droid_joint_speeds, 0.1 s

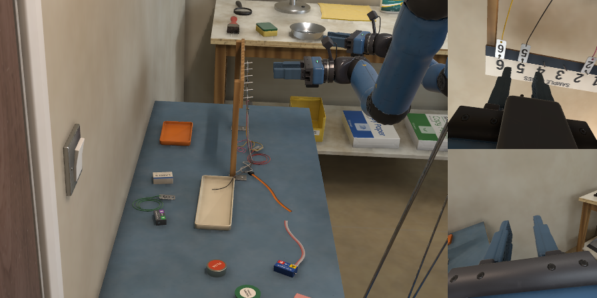R joints 37 9 85 82 -48 98, 629 -422 1009, 98 19 -5, 19 -98 0, 36. L joints -51 23 67 -87 -86 -90, 576 -41 1022, 82 57 -5, -57 82 0, 36. Torso joints 724. Base. Camera -421 1575 1737, 52 -72 -45, -80 -60 4

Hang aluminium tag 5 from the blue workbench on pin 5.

[-0.01, 0.00, 0.00, -0.01, 0.01, 0.00, 0.62, -0.11, -0.04, 0.13, 0.02, -0.10, -0.08, 0.62, 0.000, 0.000, 0.000, 0.00]
